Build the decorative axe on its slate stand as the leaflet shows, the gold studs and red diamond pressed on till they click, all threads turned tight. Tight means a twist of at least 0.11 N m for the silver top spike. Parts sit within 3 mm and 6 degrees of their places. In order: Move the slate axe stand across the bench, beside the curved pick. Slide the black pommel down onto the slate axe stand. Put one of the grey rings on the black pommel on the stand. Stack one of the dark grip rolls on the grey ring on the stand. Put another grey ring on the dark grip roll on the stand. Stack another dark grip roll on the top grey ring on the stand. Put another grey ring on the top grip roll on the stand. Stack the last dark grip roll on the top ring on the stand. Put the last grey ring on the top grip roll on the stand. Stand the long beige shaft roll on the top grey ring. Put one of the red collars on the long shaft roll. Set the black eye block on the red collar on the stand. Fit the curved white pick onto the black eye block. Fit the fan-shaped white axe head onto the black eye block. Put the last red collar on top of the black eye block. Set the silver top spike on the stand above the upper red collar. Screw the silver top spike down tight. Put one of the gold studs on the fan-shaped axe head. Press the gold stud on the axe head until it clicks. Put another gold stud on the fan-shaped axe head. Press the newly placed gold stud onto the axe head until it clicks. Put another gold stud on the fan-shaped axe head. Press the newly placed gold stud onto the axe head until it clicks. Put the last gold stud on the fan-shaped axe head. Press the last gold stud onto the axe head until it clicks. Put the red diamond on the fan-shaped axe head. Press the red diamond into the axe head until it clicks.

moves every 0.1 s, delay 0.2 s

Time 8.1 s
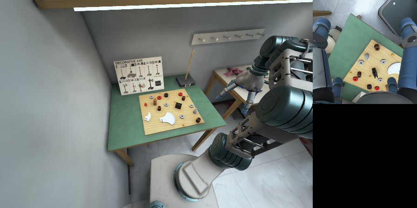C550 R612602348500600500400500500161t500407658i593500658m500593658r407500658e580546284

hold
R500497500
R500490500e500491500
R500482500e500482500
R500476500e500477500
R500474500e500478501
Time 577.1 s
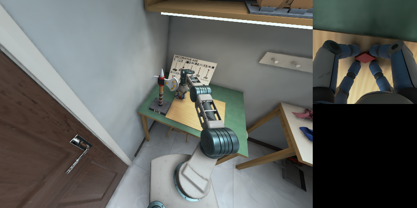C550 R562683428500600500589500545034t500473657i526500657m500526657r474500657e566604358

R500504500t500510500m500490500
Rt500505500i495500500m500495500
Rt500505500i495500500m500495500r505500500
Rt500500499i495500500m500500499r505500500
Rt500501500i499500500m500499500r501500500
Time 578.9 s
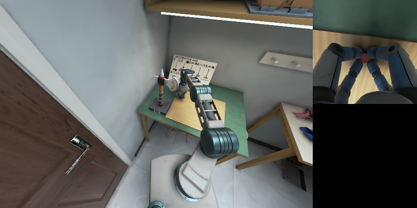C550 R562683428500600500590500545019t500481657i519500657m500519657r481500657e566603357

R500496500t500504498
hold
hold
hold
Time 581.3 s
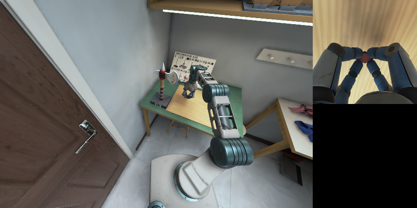C550 R574667415500600500590500545019t500482657i519500657m500519657r481500657e576590341

B441500507
B446500506
B454500507
B464500506
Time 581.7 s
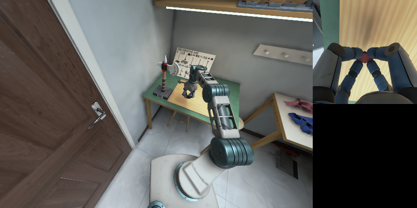C550 R574667415500600500590500545019t500482657i519500657m500519657r481500657e577590341

B476500504
B489500501
hold
hold
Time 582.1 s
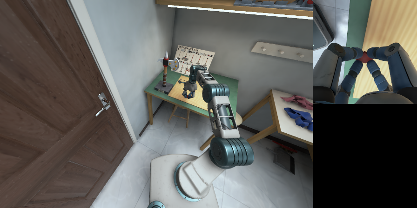C550 R574667415500600500590500545019t500482657i519500657m500519657r481500657e577590344

hold
hold
hold
R494494503505502497500
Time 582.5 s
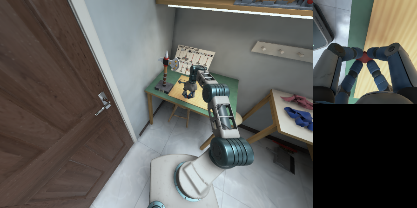C550 R574667415500600500590500545019t500482657i519500657m500519657r481500657e577590344

R487487505510504493500
R479479507515506489500
R475474509519507487500
R471469509521507485500
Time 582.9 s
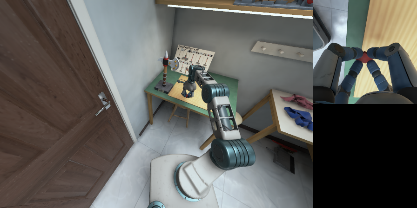C550 R571664417506599509591491541019t500482657i519500657m500519657r481500657e571586339

R470466508522507484500
R468466508524507484500
R468465508525507485500
R468463508526506486500
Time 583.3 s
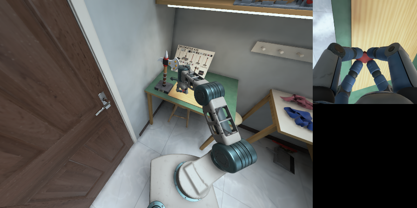C550 R560651422527589536590463524019t500482657i519500657m500519657r481500657e556579331

R467464509527506487500
R468465512528505488500e462514497
R470466516529503488500e464521501
R473467521529501488500
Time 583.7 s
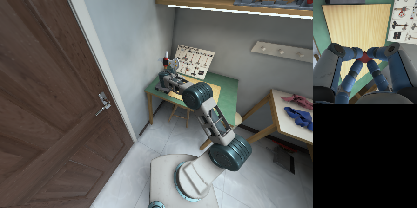C550 R547635426546564562582443499019t500482657i519500657m500519657r481500657e541580328

R475470525529500487500
R478474528526499486500
R481477528523499487500
R487482522518499489500
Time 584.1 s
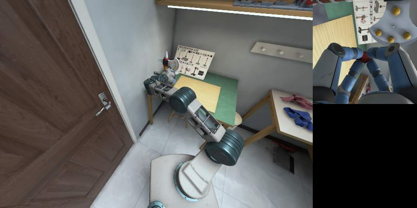C550 R537622436555527579571436473019t500482657i519500657m500519657r481500657e528591333

R492488516513498491500
R496494509
hold
R499500501501500499500
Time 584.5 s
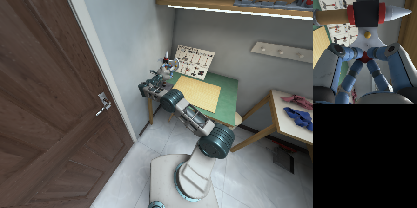C550 R532614444555502583563434460019t500482657i519500657m500519657r481500657e523598339

R500500500
hold
R501499502
R503499505
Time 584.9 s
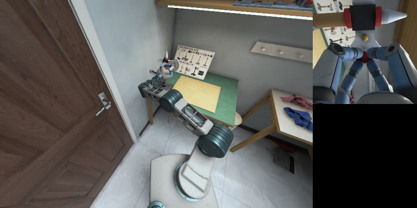C550 R532614445555500583562433459019t500482657i519500657m500519657r481500657e522598339

R505500508
R506500510501500500500
R506500510
R505501509
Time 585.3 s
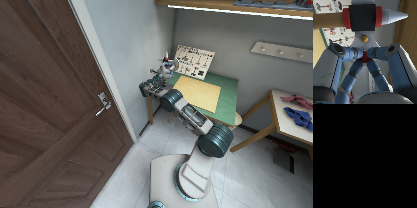C550 R534614447555500583562433459019t500482657i519500657m500519657r481500657e523599341

R504501506500499501500
hold
hold
hold
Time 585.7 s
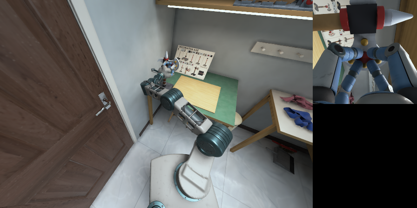C550 R536614451555500584563434459019t500482657i519500657m500519657r481500657e524599342

hold
hold
R499500500
hold
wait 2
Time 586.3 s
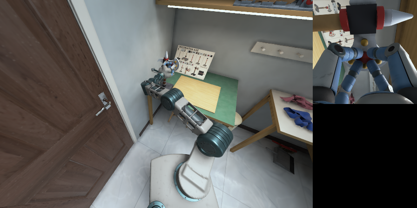C550 R535614451555500584563434459019t500482657i519500657m500519657r481500657e524599342

R501500500
R502500501500501500500
R503499502499501499500
R503500503
R503500504499498499500
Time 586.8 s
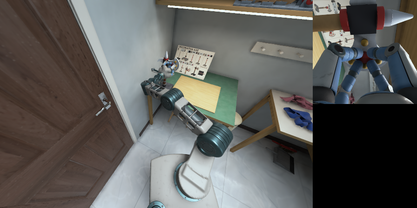C550 R536614451555500583563434458019t500482657i519500657m500519657r481500657e524599343

R503500504499496499500
R505499504500494499500
R506499504500492500500i494501498m500492497r505501498
R506500504500490500500
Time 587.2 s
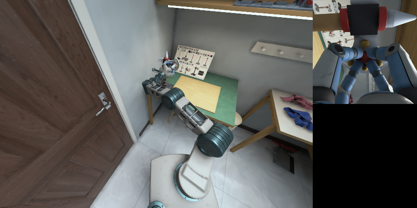C550 R537614452552500585563432462019t500482657i519500657m500519657r481500657e527598342

R506500503500490500500
R505500503500491500500
R504500503500493500500
R503499502500496500500
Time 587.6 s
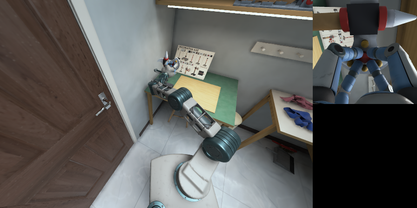C550 R539614454541500591567432470018t500481657i519500657m500518657r481500657e536594338

R502498501
hold
hold
R502501500
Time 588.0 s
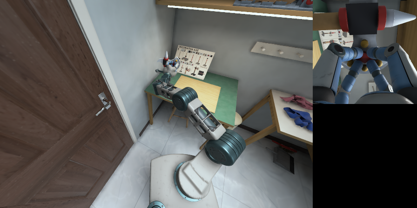C550 R540614455536500593569432473018t500481657i519500657m500518657r480500657e538593337

hold
R501501500
R500501500t500502499i496500498m500497498
R498500501m500501500r501500500
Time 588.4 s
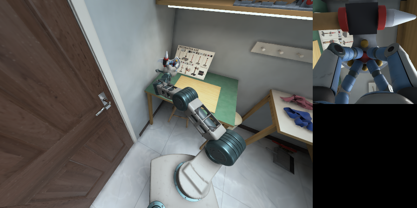C550 R540614455536500593569432473011t500484656i516500656m500514655r483500656e538593337

Rt500499501i501500500m500502501r499500501
R499499501t500500501i501500500m500501501r500500501
Rt500501500i499500500m500499500r501500500
R501498500
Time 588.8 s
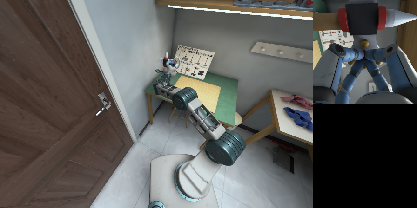C550 R540614455536500593569432473011t500484656i514500655m500514655r485500655e538593337

Rt500502499m500498499r502500499
R502500501500499500500t500501500m500499500r501500499
R502501502500498500500
Rt500499500i501500500m500501500r499500500
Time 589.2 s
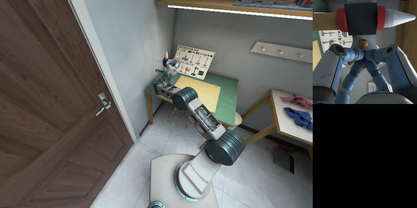C550 R540613455536500593569432473009t500485655i514500655m500513655r485500655e538592337

hold
Rt500498501i503500501m500503501r498500501
Rt500494502i506500502m500507502r495500502
Rt500492502i509500502m500509502r492500502
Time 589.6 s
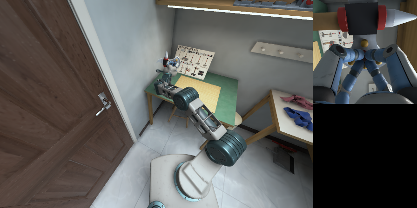C550 R540614456534500594569432475010t500485655i514500655m500514655r485500655e539592337

Ri508500502
hold
hold
hold
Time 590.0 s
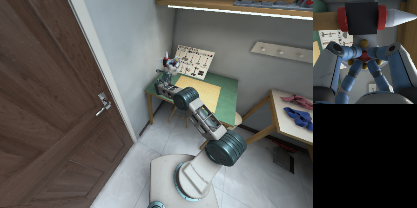C550 R540614456535500594569432475026t500477658i522500657m500522657r478500657e539592337

R499500498
R498500496
R496500491
R495500487
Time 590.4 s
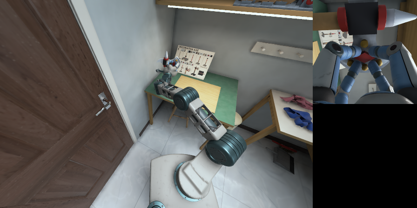C550 R540614455534500594569432475027t500477658i523500657m500523657r477500657e539592336

R495500485
R496499487
R497500492
hold
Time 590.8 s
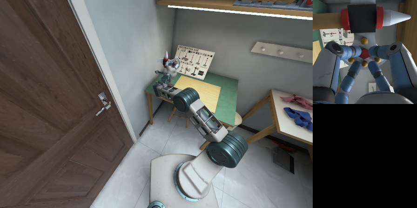C550 R538614450534500594569432475027t500477658i523500657m500523657r477500657e538591333

hold
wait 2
Rt500497501i505500502m500504502r495500502
Rt500480505i522500506m500521506r478500506
Rt500458506i567500501m500546506r433500501
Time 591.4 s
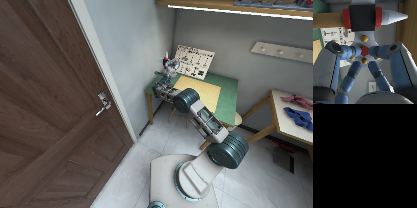C550 R537614449534500594569432475028t500476658i524500658m500523657r476500658e538590332

Rt500443501i589500484m500561500r411500484
Rt500449495i576500477m500553495r424500477
hold
Ri519500486r481500487
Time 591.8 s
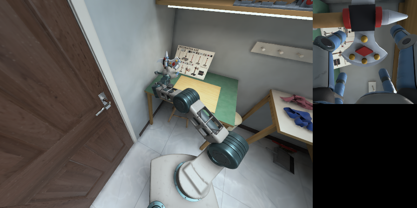C550 R537614449534500594569432475140t500420662i604500653m500579662r396500653e538590332

Ri509500493r491500493
hold
R504500501499497502500t500511500m500489500
R510500502497492505500
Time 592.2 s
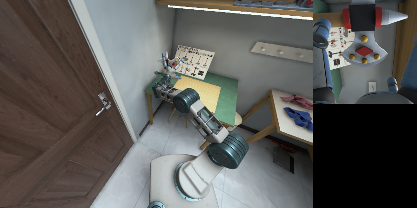C550 R537614449534500594569432475161t500407658i623500639m500593658r377500639e538590332

R519500502495487509500t500510499m500489499e539478482
R525501502493482512500t500510499m500491499e551473479
R527502503492479514500t500511499m500490499e557473480
R528502504493477515500t500512500m500489500e560476484
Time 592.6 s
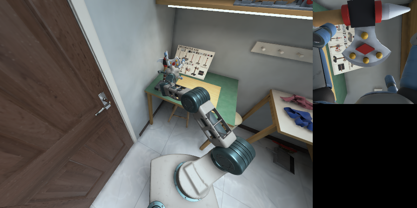C550 R544614450518509598579440490141t500420658i624500638m500580658r376500638e552582326

R527503505493477517500t500512500m500488500e558486490
R527501505494477518500t500513500m500488500e556498500
R525499504495476519500t500512500m500488500e555507507
R524499503495476521500t500512500m500488500e553518515
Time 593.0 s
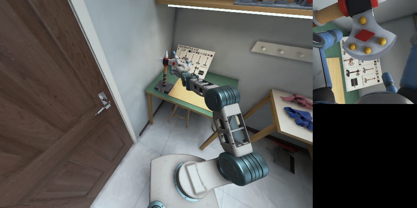C550 R554615452485518597589460521112t500436657i624500638m500567658r376500638e574576323

R522496502495475521500t500512500m500488500e551527521
R519495499496475520500t500512500m500488500
R516495497497477517500t500512500m500488500
R511497497498481513500t500512500m500488500
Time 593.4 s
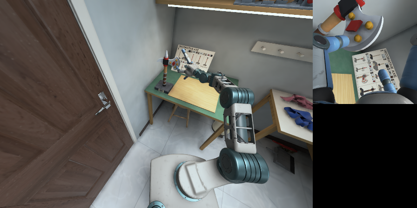C550 R562613453450514586585488551084t500451657i624500638m500553658r376500638e594586331

R506497497499487508500t500512500m500488500
Rt500505500m500488500
R500499498t500505500m500493500
Rt500503500m500495500
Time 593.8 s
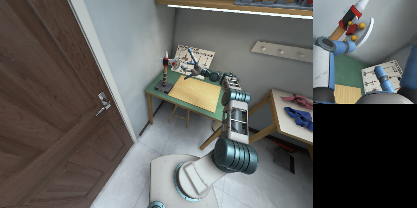C550 R565612451434509575575500566056t500464657i624500638m500539658r376500638e602595339

Rt500502499m500497499
Rt500502500m500497500
R495500501500499500500t500504499i499500501m500493498r501500501
R489501501500498501500t500509497i496500504m500486495r504500504
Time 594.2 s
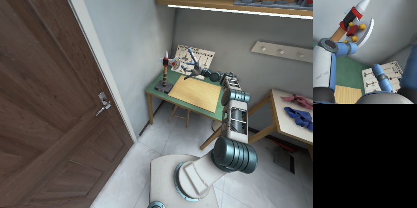C550 R565612451434509574575500566049t500467657i624500638m500534657r376500638e602596339

R482501504500497501500t500502499i499500500m500496499r501500500
R479501506500497500500t500497501i501500499m500503501r499500499
R478501507500496500500m500507503
R479501506500496500500
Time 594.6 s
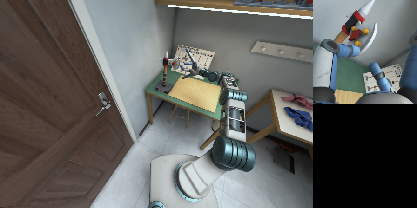C550 R558612452431508572572500569038t500471656i623500640m500527655r377500640e599597342

R480501505500496500500
R480501504500496500500
R480500504500496500500
R480501503500497500500e491507508
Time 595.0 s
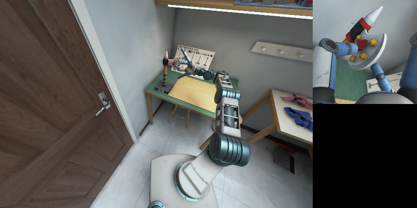C550 R550613455427508568568500573045t500468657i624500638m500532657r376500638e596599347

R484501502500497500500
R489500502
R493500502500499500500
hold
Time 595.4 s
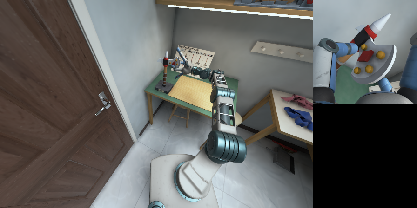C550 R543613456424509565565500576045t500468657i624500638m500532657r376500638e592601350

hold
Rt500505500m500494500
Rt500511500m500488500
Rt500511500m500488500
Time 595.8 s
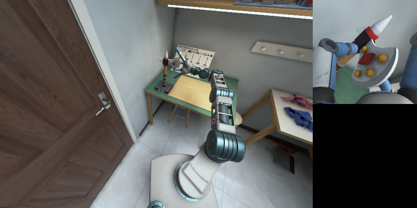C550 R542613456424509564565500576044t500469657i624500638m500531657r376500638e592601350

Rt500512500m500488500
Rt500504500m500497499
Rt500507497i499500501m500489495r501500501
Rt500515491i496500503m500476486r504500503
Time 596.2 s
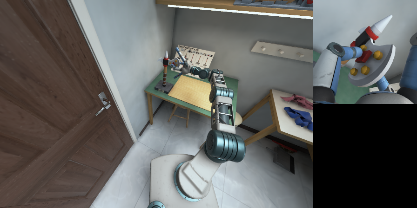C550 R542613456424509564565500576018t500482657i624500638m500519658r376500638e592601350

Rt500523486i493500506m500465477r507500506
Rt500523486i493500506m500465476r507500506
Ri493500505r507500505
Ri493500505m500468477r507500505
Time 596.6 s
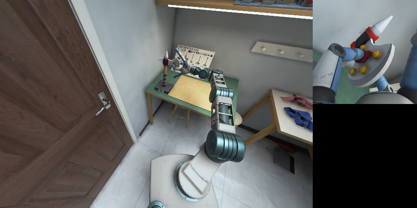C550 R542613456424509564564500576011t500484656i618500643m500514655r382500643e592601350

Ri493500505r507500505
Ri493500505r507500505
Ri493500505r507500505
Ri493500504r507500504
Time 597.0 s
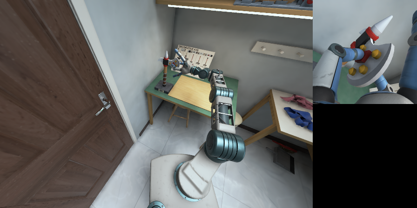C550 R542613456424509564564500576011t500484656i610500649m500514655r390500649e592601350

Ri495500503r505500503
hold
Ri496500502r504500502
hold
